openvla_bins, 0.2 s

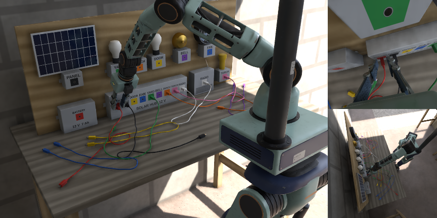R -198 -22 1474, -26 60 76, 84 -25 49, 32. Base. Camera 684, -3 -90 -43

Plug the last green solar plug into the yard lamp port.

133 121 115 128 129 128 59 128 128 128
